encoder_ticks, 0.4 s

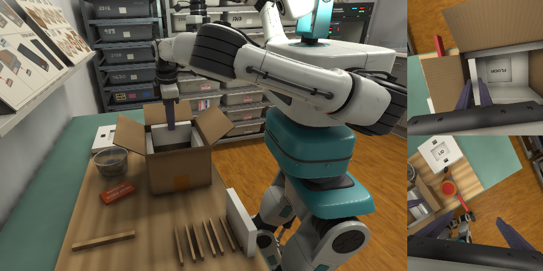R joints 8 133 11 103 -44 96 -133, 329 -391 328, 0 0 -100, -50 -87 0, 128. L joints 110 -3 -102 73 -65 73 -99, 458 -125 157, 4 -21 -98, -15 97 -21, 18. Torso joints 353. Base. Camera 401 632 488, -7 -89 -45, -100 9 -3
2134,3564,2169,3225,1552,3136,537,128,3302,2019,892,2879,1305,2875,923,18,353,0,0,2048

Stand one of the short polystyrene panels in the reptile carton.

2133,3565,2169,3225,1552,3136,537,128,3277,2005,863,2878,1291,2837,928,12,353,0,0,2048
